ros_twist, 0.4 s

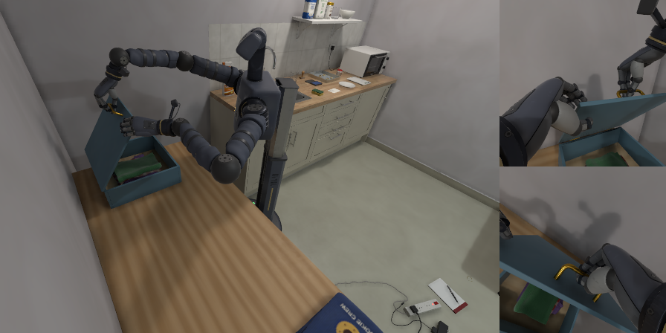R 680 69 1190, -10 -6 -99, 85 51 -12, 0, tips 15 43 123, 20 52 125, 4 50 124, -13 53 121, -27 56 110. L 577 191 1176, 67 -52 -52, -74 -43 -52, 31, tips 15 -24 124, 21 -70 125, 4 -70 125, -13 -70 121, -28 -73 110. Base. Camera 253 1101 1690, -16 -77 -62, -99 13 9

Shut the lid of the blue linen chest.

right_twist: {linear: {x: 0.000, y: 0.000, z: 0.000}, angular: {x: 0.00, y: 0.00, z: 0.00}}
right_gripper: {position: 0.000}
right_thumb: {thumb_x: 0.000, thumb_y: 0.000, thumb_z: 0.000}
right_index: {index_x: -0.002, index_y: -0.003, index_z: -0.002}
right_middle: {middle_x: -0.001, middle_y: 0.003, middle_z: 0.001}
right_ring: {ring_x: 0.000, ring_y: 0.000, ring_z: 0.000}
right_little: {little_x: 0.001, little_y: 0.001, little_z: -0.003}
left_twist: {linear: {x: -0.035, y: 0.062, z: 0.019}, angular: {x: 0.00, y: 0.00, z: 0.00}}
left_gripper: {position: 0.031}
left_thumb: {thumb_x: 0.000, thumb_y: 0.000, thumb_z: 0.000}
left_index: {index_x: 0.000, index_y: 0.000, index_z: 0.000}
left_middle: {middle_x: 0.000, middle_y: 0.000, middle_z: 0.000}
left_ring: {ring_x: 0.000, ring_y: 0.000, ring_z: 0.000}
left_little: {little_x: 0.000, little_y: 0.000, little_z: 0.000}
cmd_vel: {linear: {x: 0.000, y: 0.000}, angular: {z: 0.000}}
